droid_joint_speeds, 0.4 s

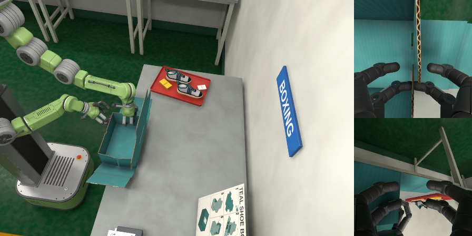R joints -47 -11 24 80 0 -58 -52, 470 148 857, 61 36 -71, -50 86 0, 44, tips 18 -30 130, 18 30 131, -18 30 131, -18 -29 130. L joints -7 23 27 41 35 -109 -48, 603 133 855, 1 0 -100, 0 100 0, 44, tips 18 30 131, 18 -30 131, -18 -7 130, -18 7 130. Torso joints 791. Base. Camera 892 -656 2014, -2 59 -80, 99 13 7

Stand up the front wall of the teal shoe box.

[0.00, 0.01, 0.00, -0.01, 0.00, 0.00, 0.00, 0.65, 0.000, 0.000, 0.000, 0.000, 0.000, 0.000, 0.000, 0.000, 0.000, 0.000, -0.003, 0.001, 0.00, 0.00, 0.00, 0.00, 0.00, 0.00, 0.00, 0.80, 0.000, -0.031, 0.017, 0.000, 0.019, 0.011, 0.000, 0.000, 0.000, 0.000, 0.000, 0.000, 0.000, 0.000, 0.000, 0.000]
